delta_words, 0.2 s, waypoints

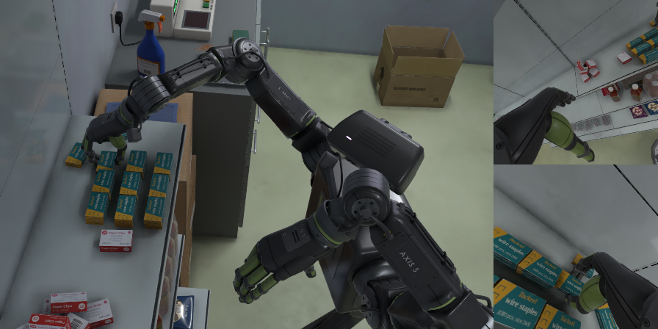R -247 1033 997, -2 100 0, -100 -2 5, 32, tips 15 21 124, 24 69 125, 7 69 125, -10 43 56, -22 42 51. L 111 832 560, 0 100 0, 98 0 22, 96, tips 15 12 123, 21 -106 124, 4 -106 125, -13 -107 122, -28 -104 102. Base. Camera 2302, 5 72 70, 100 -8 0

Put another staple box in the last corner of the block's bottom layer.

R right 1 down 2 near 1 tipaway 0 close 15t501511498i499495499m500494498r500500500l501500500
